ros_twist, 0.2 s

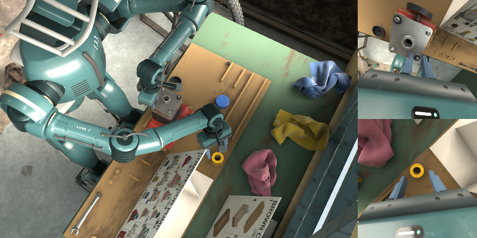R 570 46 87, 22 -14 -97, -52 -86 0, 58. L 321 49 227, 0 0 -100, 12 -99 0, 21. Base. Camera 750 -527 1696, -20 35 -91, 87 48 -1

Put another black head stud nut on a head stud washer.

right_twist: {linear: {x: 0.000, y: 0.000, z: 0.000}, angular: {x: 0.00, y: 0.00, z: 0.00}}
right_gripper: {position: 0.058}
left_twist: {linear: {x: 0.002, y: 0.000, z: 0.001}, angular: {x: 0.00, y: 0.00, z: 1.98}}
left_gripper: {position: 0.000}
cmd_vel: {linear: {x: 0.000, y: 0.000}, angular: {z: 0.00}}
